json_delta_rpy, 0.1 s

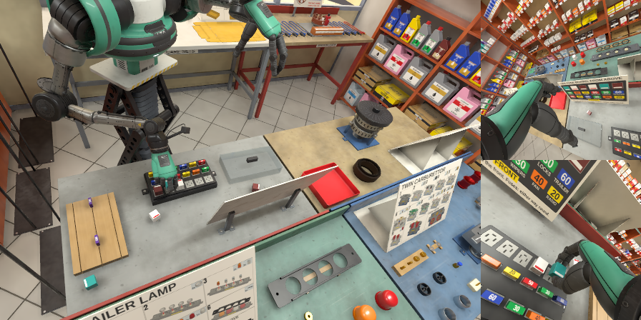R 343 -259 79, 0 -1 -100, 84 -55 1, 23, tips 15 27 124, 23 65 125, 6 65 125, -10 42 56, -22 42 51. L 490 -84 555, 0 0 -100, -100 0 0, 96, tips 15 12 123, 21 -106 124, 4 -106 125, -13 -107 122, -28 -104 102. Base. Camera 710 -685 871, -20 64 -74, 86 48 19

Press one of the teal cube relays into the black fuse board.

{"right": {"position": {"x": 0.7, "y": 0.0, "z": -0.2}, "rotation": {"roll": -0.2, "pitch": 0.0, "yaw": 0.0}, "grip": 0.08}}
